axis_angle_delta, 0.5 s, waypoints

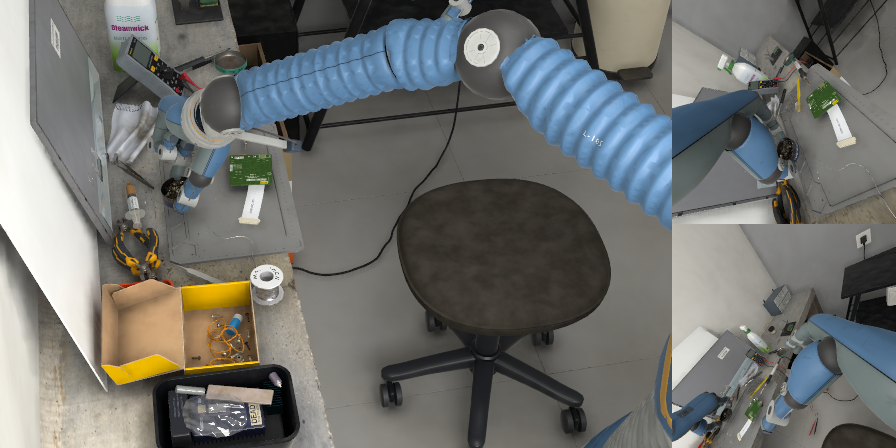R 776 -225 280, 43 76 -49, 83 -55 -12, 154, tips 26 -17 196, 37 167 199, 7 168 200, -22 168 194. L 977 213 67, 26 25 -93, -71 70 -1, 32, tips 27 -36 198, 27 -115 199, 11 -72 102, -19 -69 90. Camera 10 1233 1319, 39 -60 -70, -83 -55 1

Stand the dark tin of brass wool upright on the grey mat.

right position: 0.0 0.0 0.0
left position: 2.7 -8.0 -1.5; rotation: 0.02 -0.04 1.00 13.2; gripper: 1.6; thumb: 0.0 -0.9 -0.2; index: 0.1 0.8 -0.1; middle: 0.0 0.0 0.0; ring: 0.0 0.2 0.1
